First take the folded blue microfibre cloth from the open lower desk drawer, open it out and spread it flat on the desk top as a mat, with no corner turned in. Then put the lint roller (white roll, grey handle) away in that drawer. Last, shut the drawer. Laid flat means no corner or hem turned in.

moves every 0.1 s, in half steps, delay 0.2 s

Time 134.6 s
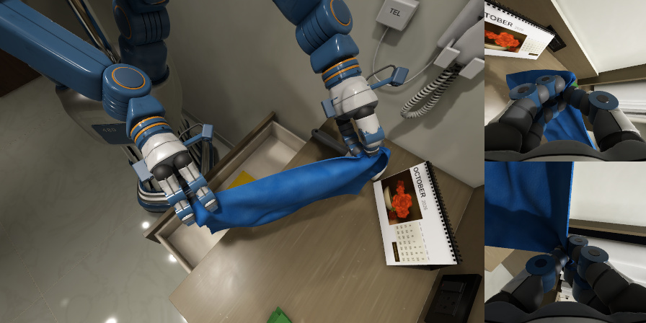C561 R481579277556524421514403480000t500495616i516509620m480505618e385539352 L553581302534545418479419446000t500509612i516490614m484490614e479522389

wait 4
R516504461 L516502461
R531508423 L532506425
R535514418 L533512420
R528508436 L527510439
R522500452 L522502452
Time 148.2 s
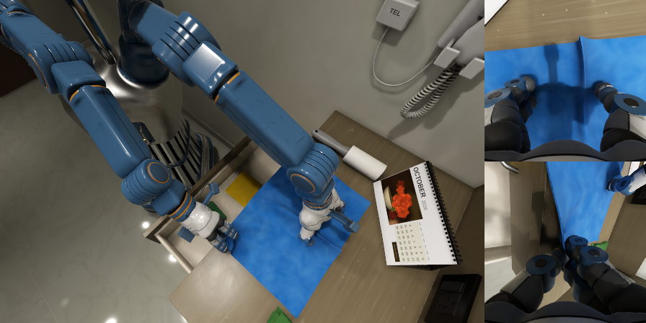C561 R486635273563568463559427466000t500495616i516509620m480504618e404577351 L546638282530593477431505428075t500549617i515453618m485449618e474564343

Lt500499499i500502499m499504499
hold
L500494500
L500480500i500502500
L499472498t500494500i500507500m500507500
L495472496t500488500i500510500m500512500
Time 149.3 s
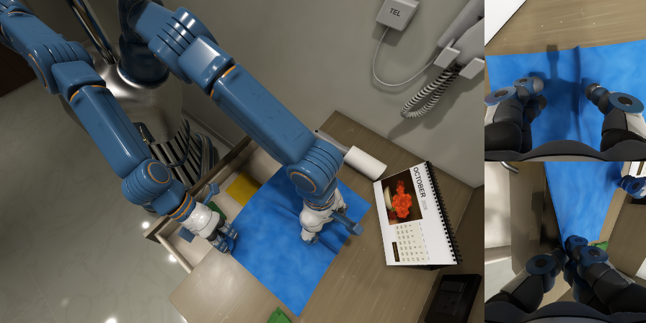C561 R486635273563568463559427466000t500495616i516509620m480504618e404577351 L544632278530593477426507433051t500537616i515464617m485463617e473563343

L493516487502508499500t500497499i500502500m500502500
L498520494t500493498i500505499m500505499
L499522498t500501500i500501500m500502500
L501520502
L500516503t500505501i500497501m500498501
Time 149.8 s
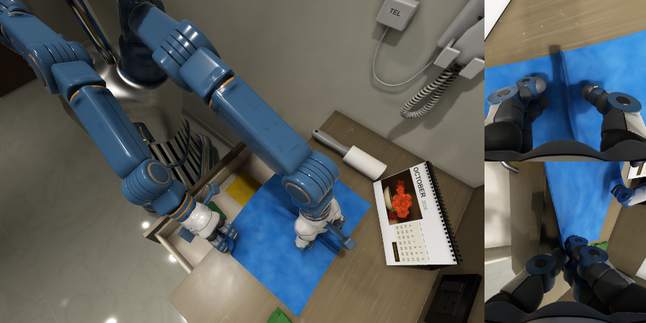C561 R486635273563568463559427466000t500495616i516509620m480504618e404577351 L542637275529593477422509438041t500532615i515468617m485467617e474568342

Lt500504501i500496501m500497501
L500506503498498501500i500497500m500498500
L501506502498496501500t500508501i500495500m500494500
Lt500505501i500499500m500497500
L501506502501496502500t500511500i500494500m499491500
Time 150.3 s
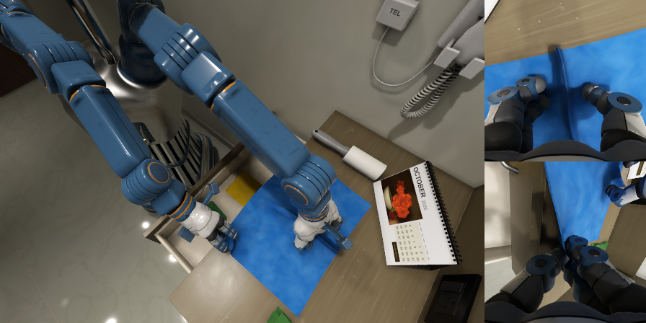C561 R486635273563568463559427466000t500495616i516509620m480504618e404577351 L542638276529593476423508437047t500535615i515465617m485466617e474568342

Lt500507500i500499500m499495500
L501506502500496500500t500513500i500493500m499490500
L500506503t500508500i500498500m500494500
L500506503500498500500t500513499i500493500m500489499
L500506503500498500500t500509500i500496500m500493500
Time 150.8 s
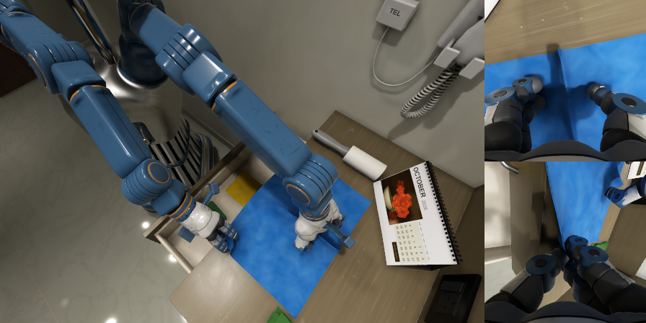C561 R486635273563568463559427466000t500495616i516509620m480504618e404577351 L543638276529593476425507435063t500544616i515460617m485457617e474568342

L501504502500498500500t500513499i500491500m500489499
L501504502501498502500t500508500i500496500m499493500
Lt500511499i500492500m499490499
L500504503500498500500t500507499i500495500
L501502504t500509499i500493500m499489499
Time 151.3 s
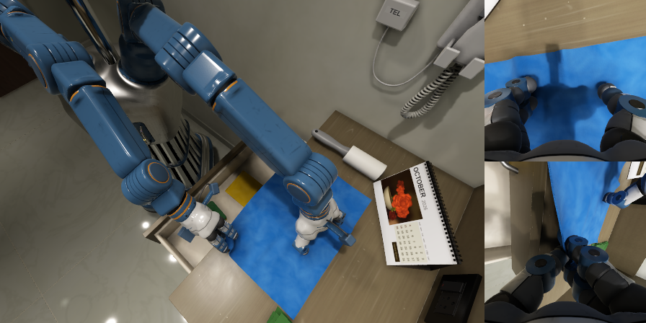C561 R486635273563568463559427466000t500495616i516509620m480504618e404577351 L543638277529593476426506433085t500557615i515452618m485447617e475568342

L502502503500498500500
L502502503t500506500i500493500m499490499
L501500502500498500500m500496500
L500500503t500505500i500494500m500496500
L501502502500498500500i500494500m500501501
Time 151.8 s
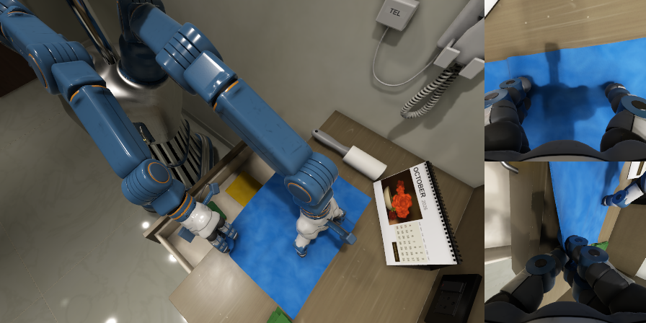C561 R486635273563568463559427466000t500495616i516509620m480504618e404577351 L544639277529593476427505432103t500566615i515444618m484436616e474568342

L501502502t500504500i500494500m500501501
L501500502500498500500i500495500m500501501
L500500503t500503500i500495500m500498501
L500502503m500497501
L502502503500500500500t500503499i500496499m500494500
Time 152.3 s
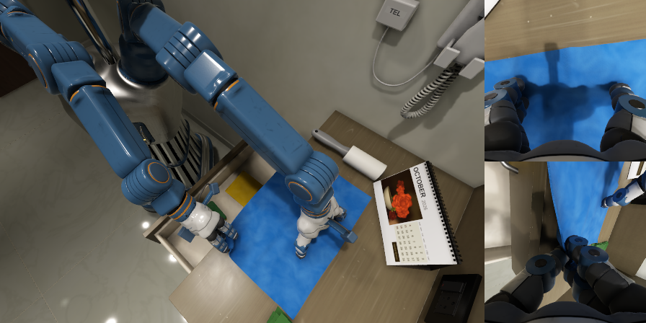C561 R486635273563568463559427466000t500495616i516509620m480504618e404577351 L544639278529593476428505431113t500571615i515435618m485435617e474567343

hold
L501498502500498500500t500503499i500496500m500494499
L502492503t500502499i500497500
L502478503m500497499
L502462503t500498501m500501500
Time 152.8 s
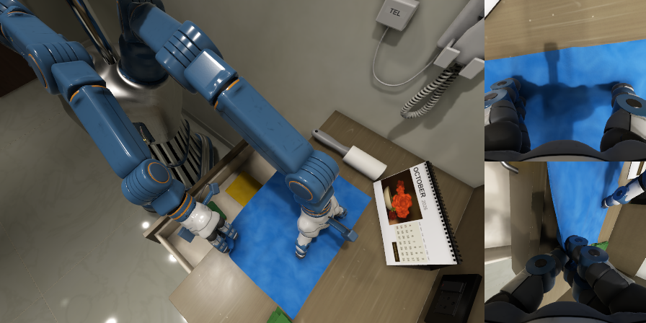C561 R486635273563568463559427466000t500495616i516509620m480504618e404577351 L544638278529593477429505430114t500574614i515430617m485428617e475567343

L502468503t500498502m500502501
Lm500502501
Lt500498501
L500500500
hold
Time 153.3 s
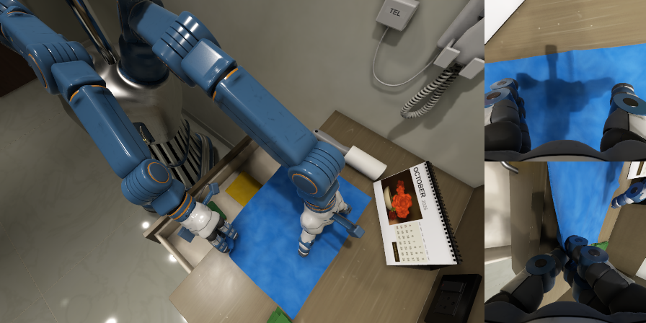C561 R486635273563568463559427466000t500495616i516509620m480504618e404577351 L545633279529593477429505430114t500573615i515429617m485428617e474564344

L512500489492502496500
L531500475483502490500
L539502469479500488500
L537504469479500488500
L525512480487502492500
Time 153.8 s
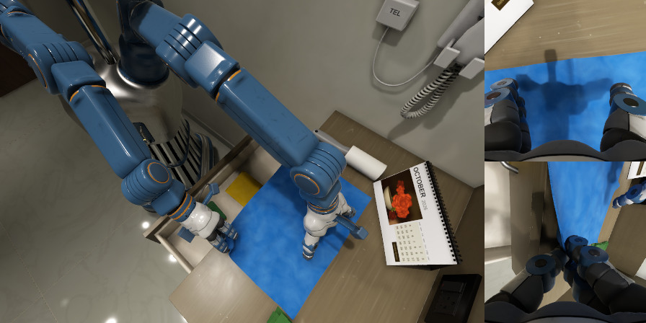C561 R486635273563568463559427466000t500495616i516509620m480504618e404577351 L549633275533589469428503430114t500572615i515429617m485429618e477567344

L511518492
L500520497499500498500
L500514500
L501506502
L503502505
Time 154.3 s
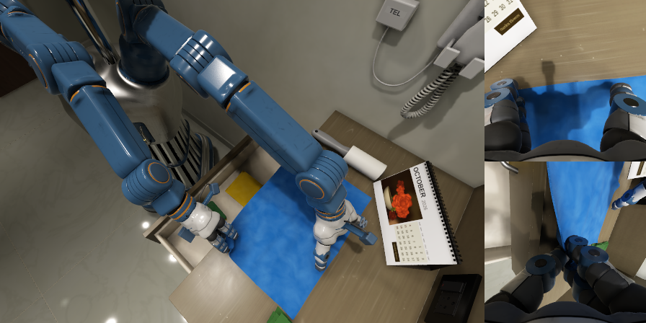C561 R486635273563568463559427466000t500495616i516509620m480504618e404577351 L553637271537585462428501431114t500572615i515429617m485429618e479573344

L505500507
L507500510
L510500510m499501499
L510500510
Rt500508494i499490495m505496498 L506496508
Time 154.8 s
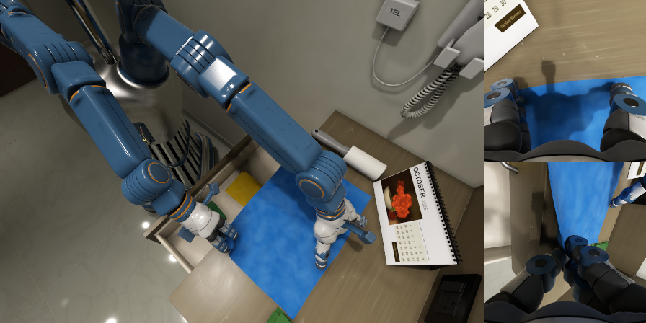C561 R486635273563568463559427466000t500495616i516509620m480504618e404577351 L555638273538585462428501431114t500572615i515429617m486429618e480573345

Rt500496498i499500497m505506500 L502488506t500499500i500502500m499501499
Rt500486500i499509498m505514501 L499464508t500493501i500508500m500506500
R498498501t500484500i498511497m505517500 L495438513t500487500i500512500m500512500
R483496504t500482500i498515498m504516499 L490434524500494503500t500488500i500511500m500512500
R468494510t500491500i499511499m501510500 L485448538499486506500t500489500i500510500m500512500
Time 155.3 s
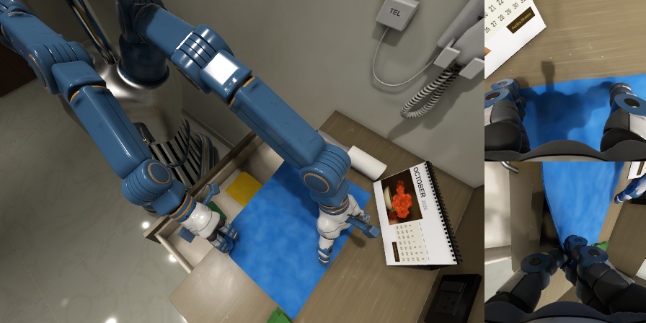C561 R486635273563568463559427466000t500489616i516509619m483509618e404577351 L556633275537585462428501431111t500568616i515434618m485434617e479565346

R458492513t500497500i500506500m500505500e486430505 L482468550497478510500t500489500i500511500m500512500
R452490515 L478484558495472511500t500489500i500511500m500512500
R435478509 L477494563497468512500t500489500i500511500m500512500
R414462503 L475498565497466512500t500490500i500511500m500505500
R402452501 L473496566497466512500t500496500i500504500m500505500
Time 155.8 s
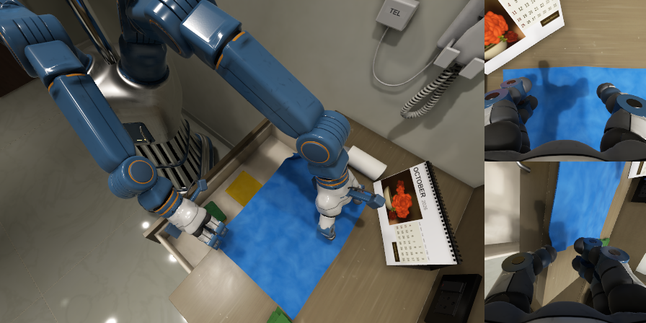C561 R476633276563568463559427466021t500477616i515521617m485521617e398558351 L551623287538586467442494419077t500551616i515450618m485452617e472547350

R401450499e424420490 L473496566497466512500t500496500i500505500m500504500
R403450498 L475498565497466512500t500497499i500502499
R404450497 L477498563497468512500t500499500i500501500m500501500
R434468498m500499500 L475496565497468512500t500496499i500503499m500503499
R473488500 L476496566497466512500t500499500i500501500m500501500
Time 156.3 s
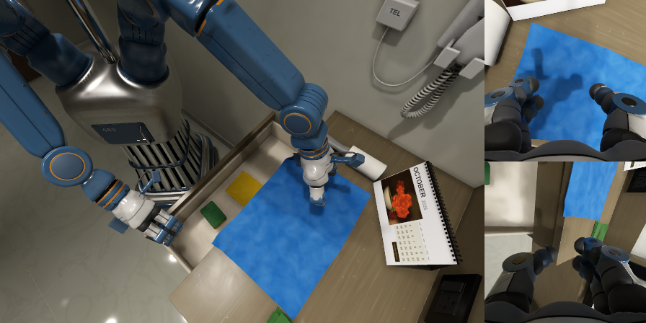C561 R450620276563568463559427466021t500478616i515521617m485521617e377537348 L544622305537590475472485405062t500543616i515458618m485459617e466535354

L478498565497466512500
L477500563497468512500
L474498563497468512500
R500498500 L477496563497468512500
L484498543497478510500
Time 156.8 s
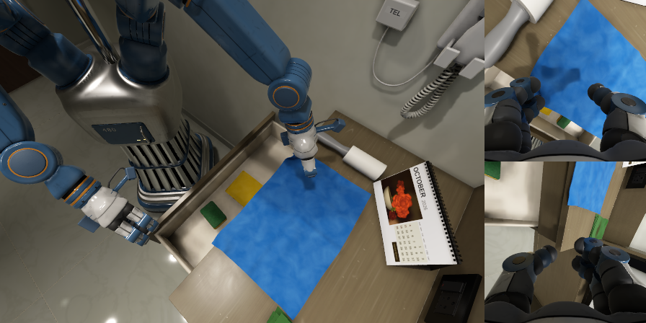C561 R444617276563568463559427466020t500478616i515521617m485520617e374535348 L537622324533593483507480402060t500542616i515459617m485459617e461527360

hold
L498500501
hold
hold
L503504480508508501500
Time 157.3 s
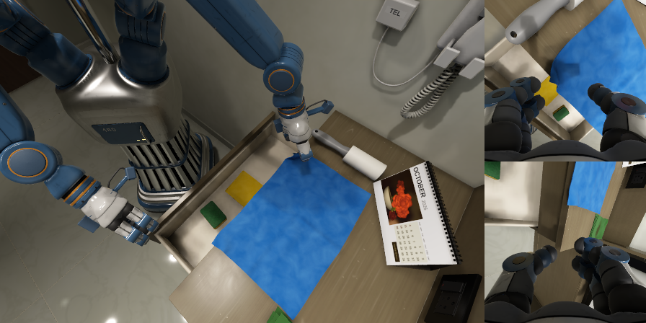C561 R444617276563568463559427466020t500478616i515521617m485520617e374535348 L535621330530594485518479404060t500542616i515459617m485459617e460525362

L507510451517518500500
L508516435522524499500
L508516435522526499500
L509512437522526499500
L509512437522526499500
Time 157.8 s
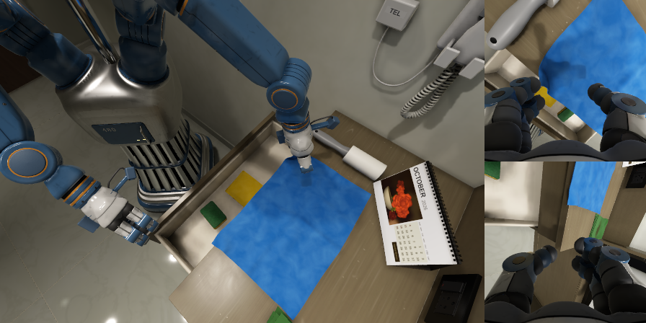C561 R444617276563568463559427465020t500478616i515521617m485520617e374535348 L536624317528596494502493400060t500542616i515459617m485459617e459536351

L508514435523526501500
L509516437523526501500
L510518441519524499500
L506524447516520498500
L502532462510512500500
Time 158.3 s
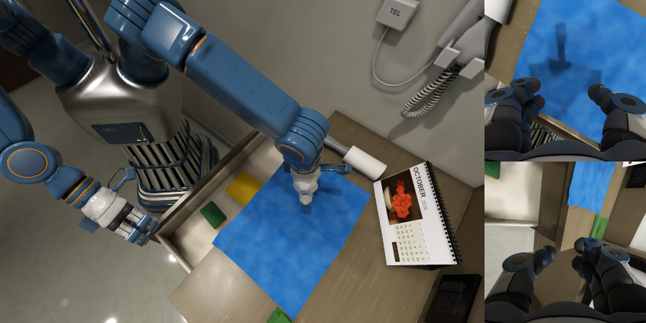C561 R444617276563568463559427466020t500478616i515521617m485520617e374535348 L539628300528596508478514403060t500542616i515459617m485460617e464555341

L501540477
L500534490
L499522498
L500510500
L502506499
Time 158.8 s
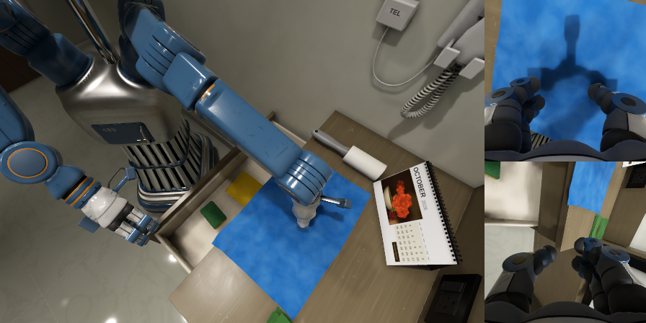C561 R444617276563568463559427466020t500478616i515521617m485520617e374535348 L539637294529595510473518406059t500541616i515459617m485460617e467566338

L505504497t500501500
L508504494
L508504494502500499500t500502500
L508504497t500503501
L506496498
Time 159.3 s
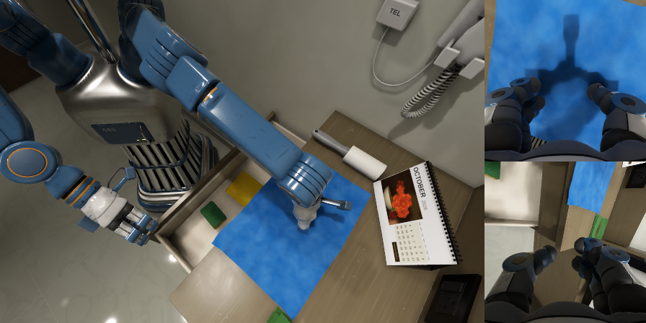C561 R444617276563568463559427466020t500478616i515521617m485520617e374535348 L540637293529595510473518405058t500540615i515459617m485460617e469568339

L504488499t500504501
L501472509
L502458523500500500500t500501500
L502456540497500502500t500499500
L499468557492500506500
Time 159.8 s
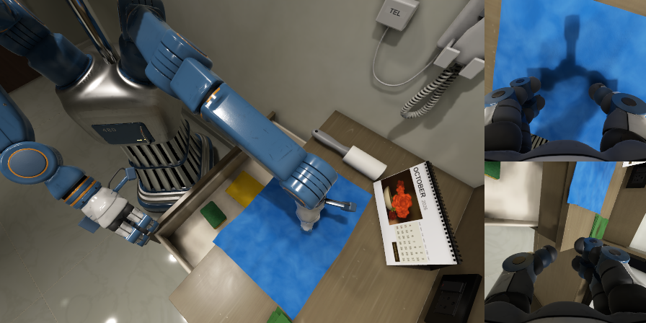C561 R444617276563568463559427465020t500478616i515521617m485520617e374535348 L541633294529595510473519406061t500544616i515459617m485460617e468564340

L496482570485500510500
L493494576484500512500e498424538
L495498555490500510500e500454527
L496500522e501484512
hold
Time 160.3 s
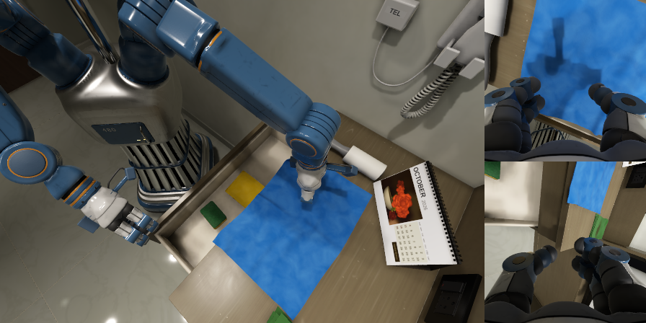C561 R444617276563568463559427466020t500478616i515521617m485520617e375535348 L540628311522598500472507404061t500543616i515459617m485460617e466545347

hold
hold
hold
L494504509508510497500
L487508517518522494500
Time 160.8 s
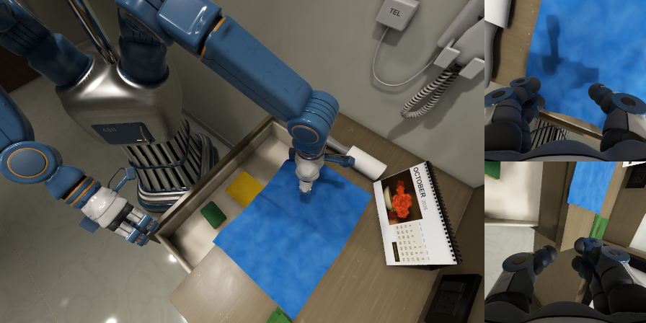C561 R444617276563568463559427466020t500478616i515521617m485520617e375535348 L540628312521598500472506404061t500543616i515459617m485460617e466545348

L485508520520528493500
L485508520520528493500
L485508520521528495500
L486512518521526495500
L489520513514518495500
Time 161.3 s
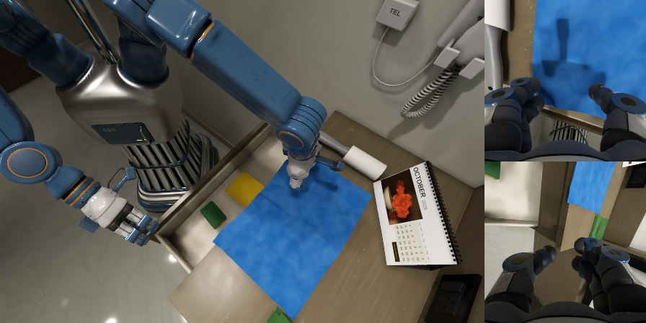C561 R444617276563568463559427466020t500478616i515521617m485520617e375535348 L537630316527596510453522415061t500543616i515459617m485460617e461544345

L494526509506508498500
L498524504
L501518502t500501500i500498500m500498500
L501512504494500502500
L502510506487498507500t500503500i500497500m500497500
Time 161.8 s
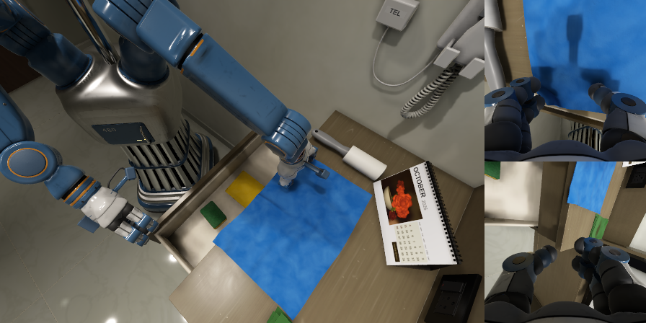C561 R444617276563568463559427466020t500478616i515521617m485520617e375535348 L535636318530594515444530423060t500542616i515459617m485459617e460546343

L504510509486496508500t500506500i500497500m500496500
L504510509485498506500t500505500i500498500m500498500
L503510508483498507500t500508500i500496500m500495500
L503510508484496509500i500498500m500498500
L503510508486496508500t500511499i500494500m500494500
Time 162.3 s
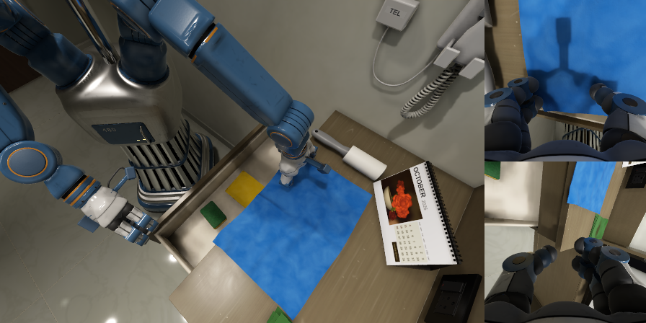C561 R444617276563568463559427466020t500478616i515521617m485520617e374535348 L536637320525597503444517419066t500545616i515456617m485456617e466542349

L502510506487498507500t500507499i500497500m500498500
L502508506491498504500t500511499i500494500m500494500
L502504506494498502500t500507500i500497500m500497500
L502502506t500510499i500494500m500493500
L502502506498498501500t500506500i500496500
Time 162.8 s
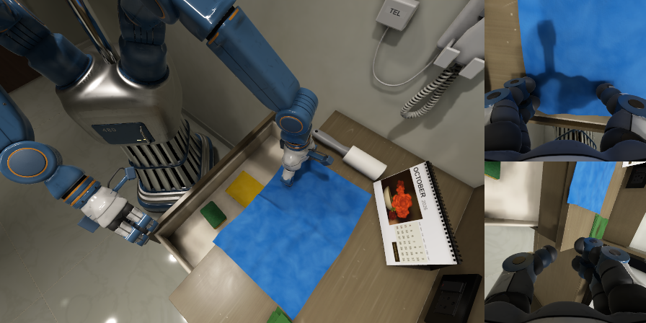C561 R444617276563568463559427466020t500478616i515521617m485520617e374535348 L536639322519598493445504416082t500555615i515451618m485451618e471539355

L503502505t500507499i500494500m500490500
L503502505t500501500m499491499
L502502506t500499501i500495500m499490499
L502500506500498500500t500499501i500495500m499491499
Lt500500501i500495500m499491499
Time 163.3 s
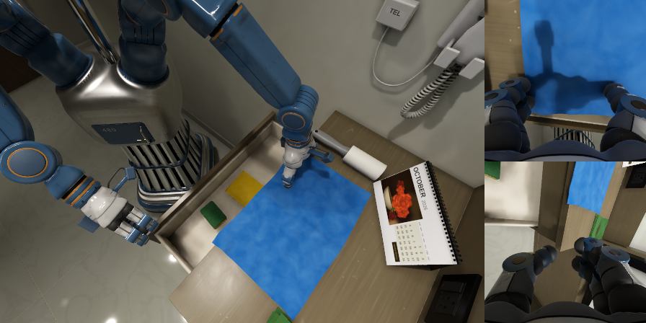C561 R444617276563568463559427466020t500478616i515521617m485520617e374535348 L537639323519598492446503416097t500563615i515444618m485443617e471539356

L502496503
L502484503m500501500
L502470503t500497501i500502500m500504501
L503456505t500491500i500508500m500510501
L507448510t500490500i500510500m500513501
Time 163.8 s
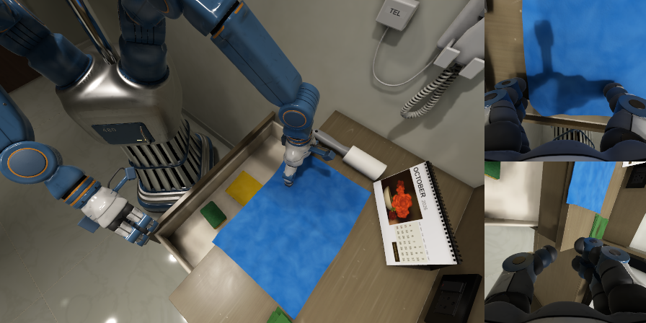C561 R444617276563568463559427466020t500478616i515521617m485520617e375535348 L538637324519598492447504415103t500563616i515439618m484435617e471537357

L514450520t500497500i500499500m500503501
L521458529t500496500i500503500m500504500
L528466539t500498500i500501500m500501500
L526476540t500497499i500503499m500503499
L516486526t500498500i500503500m500504500
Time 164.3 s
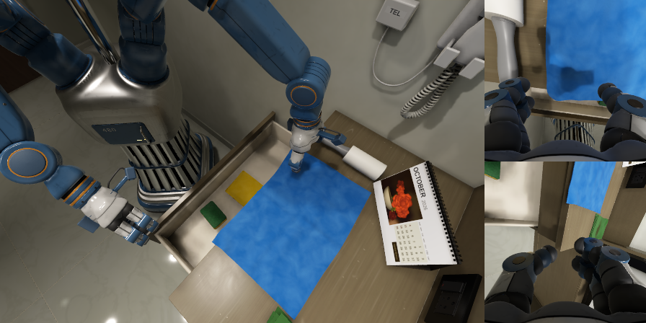C561 R444617276563568463559427466020t500478616i515521617m485520617e374535348 L541624329519598492447503415087t500555616i515445618m484444618e471531363

Li500503500m500504500
Lt500495500i500504500
L500500500t500489500i500507500m500507500
L499502498497502500500t500499500i500501500m500501500
L485516479488506494500t500503500i500499500
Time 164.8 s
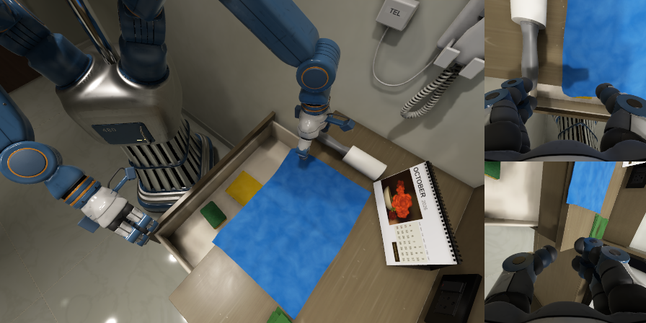C561 R444617276563568463559427466020t500478616i515521617m485520617e374535348 L544622333519598492447503415078t500550616i515450618m484448618e472530365

L470532458479510488500t500506500
L463540452477512485500
L469542461481512487500
L481540474487506492500
L491536487
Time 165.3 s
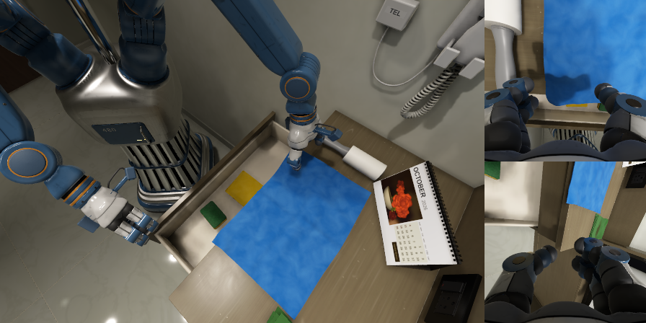C561 R444617276563568463559427466020t500478616i515521617m485520617e374535348 L538629325526594477440497420079t500552616i515450618m484450618e472529367

L495530496
L497520500
L501510502
L503504498
L508504494
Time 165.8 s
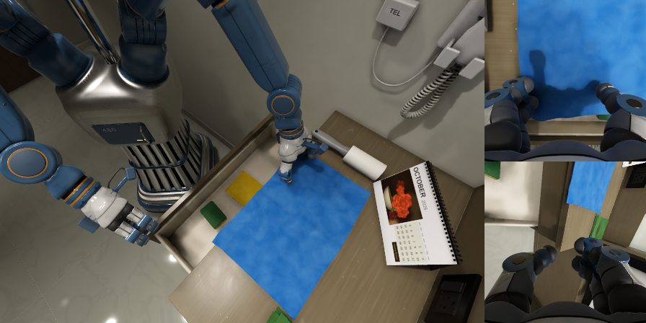C561 R444617276563568463559427466020t500478616i515521617m485520617e374535348 L536637322528592473439495421079t500552616i515450618m485449618e475532366

L512504489
L515502487
L517502486
L517502486
L513502488
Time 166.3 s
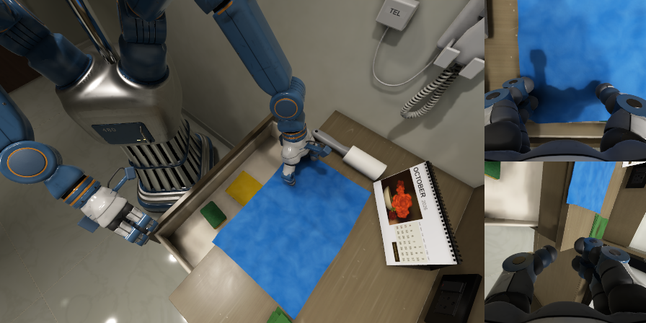C561 R444617276563568463559427466020t500478616i515521617m485520617e374535348 L539637320528592473439496421080t500552616i515450618m485449617e476534364

L513504491m500501500
L510502493
L505496497
L502488499
L502472503
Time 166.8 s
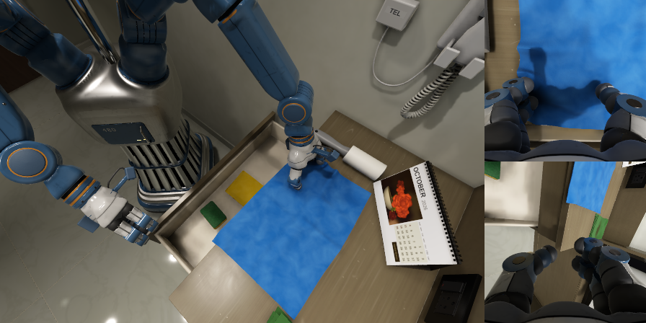C561 R444617276563568463559427466020t500478616i515521617m485520617e374535348 L542637318528592473439495421080t500552616i515450618m485449617e476536362

L504462509
L507462524
L508468536
L511472546
L509476547
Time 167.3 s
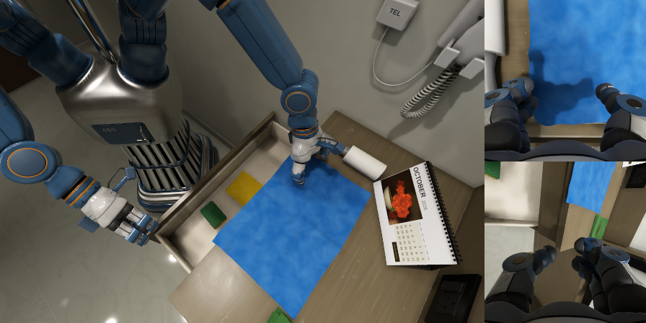C561 R444617276563568463559427466020t500478616i515521617m485520617e374535348 L543629321528592473439495421079t500552616i515450618m485450617e475531367

L505486531
hold
hold
L500500500
L505496504t500498500i500502500m500503500
